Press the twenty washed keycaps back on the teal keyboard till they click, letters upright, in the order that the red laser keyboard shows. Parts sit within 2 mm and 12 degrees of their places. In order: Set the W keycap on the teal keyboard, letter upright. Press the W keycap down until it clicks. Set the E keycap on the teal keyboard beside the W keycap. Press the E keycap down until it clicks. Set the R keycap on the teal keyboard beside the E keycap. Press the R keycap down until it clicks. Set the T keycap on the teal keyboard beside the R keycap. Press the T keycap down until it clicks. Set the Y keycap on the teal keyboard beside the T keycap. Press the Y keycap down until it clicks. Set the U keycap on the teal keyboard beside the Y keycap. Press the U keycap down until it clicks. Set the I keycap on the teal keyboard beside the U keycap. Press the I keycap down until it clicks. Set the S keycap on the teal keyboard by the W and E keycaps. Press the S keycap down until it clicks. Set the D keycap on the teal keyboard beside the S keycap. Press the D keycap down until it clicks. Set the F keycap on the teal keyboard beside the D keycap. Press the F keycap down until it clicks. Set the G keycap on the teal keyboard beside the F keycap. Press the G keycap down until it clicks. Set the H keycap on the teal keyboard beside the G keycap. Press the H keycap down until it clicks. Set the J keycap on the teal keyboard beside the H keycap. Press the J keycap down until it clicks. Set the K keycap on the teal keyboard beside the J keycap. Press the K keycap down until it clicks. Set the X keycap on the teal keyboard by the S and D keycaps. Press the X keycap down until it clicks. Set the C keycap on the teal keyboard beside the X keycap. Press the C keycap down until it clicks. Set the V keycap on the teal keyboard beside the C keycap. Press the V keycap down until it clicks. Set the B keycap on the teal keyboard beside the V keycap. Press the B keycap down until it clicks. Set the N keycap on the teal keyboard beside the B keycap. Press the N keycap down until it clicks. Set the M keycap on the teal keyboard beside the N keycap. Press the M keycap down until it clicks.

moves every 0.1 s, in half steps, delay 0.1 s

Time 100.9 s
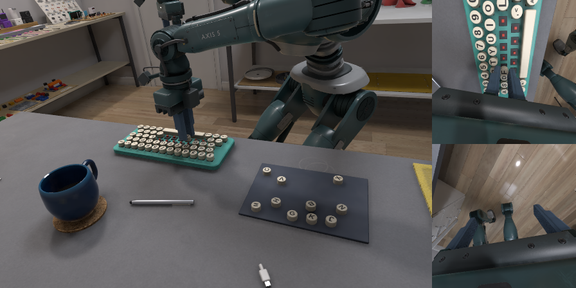C531 R460554496501600500458500591110e457511570 L473587400500600500560500580015e541518373

L500512500
L500506500500502500500
hold
hold
L500500500500500500510
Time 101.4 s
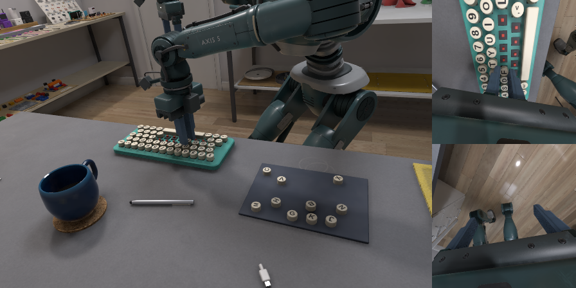C531 R460554496501600500458500591110e457511570 L472589400500600500561500580015e540519373

L500500500500500500507
hold
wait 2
L500496500
L500494500
hold
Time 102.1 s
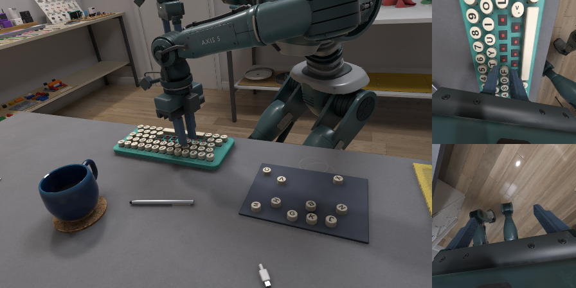C531 R460554496501600500458500591110e457511570 L473589400500600500561500580022e540519373

hold
hold
L500500500500500500478
hold
hold
hold
